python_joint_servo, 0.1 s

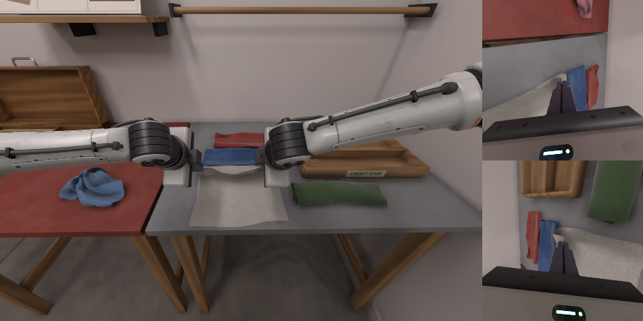R joints 117 20 -123 105 62 -57 8, 595 -73 58, 68 2 -74, -74 0 -68, 2. L joints 97 39 -100 110 53 -67 -11, 596 125 58, 67 -8 -74, 74 -1 68, 2. Torso joints 209. Base. Camera 157 0 413, 80 0 -60, 0 -100 0
right.servo_j([2.046, 0.345, -2.155, 1.828, 1.083, -0.997, 0.134])
right.gripper.move(0.002)
left.servo_j([1.700, 0.677, -1.744, 1.912, 0.918, -1.166, -0.193])
left.gripper.move(0.002)
torso.move(0.209)
base.move(0.000, 0.000, 0.000)

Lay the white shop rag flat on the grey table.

right.servo_j([2.028, 0.348, -2.169, 1.888, 0.985, -1.021, 0.225])
right.gripper.move(0.003)
left.servo_j([1.672, 0.693, -1.760, 1.975, 0.828, -1.181, -0.122])
left.gripper.move(0.003)
